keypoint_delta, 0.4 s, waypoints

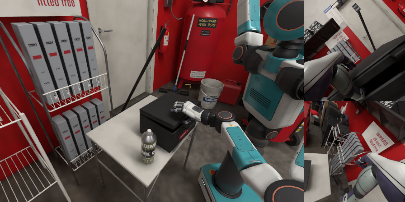R 91 -65 950, 0 100 0, -99 0 -12, 93, tips 15 -10 122, 21 103 119, 4 105 123, -13 105 119, -28 101 98. L 160 451 582, -48 77 42, 58 64 -51, 64, tips 15 -6 122, 21 -85 123, 4 -85 123, -12 -85 120, -28 -85 106. Camera 1237, 3 55 84, 100 -5 0

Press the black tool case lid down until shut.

R500500500 L501499497532514474515529488t500500499i500498500m500497500r500497500l500497499
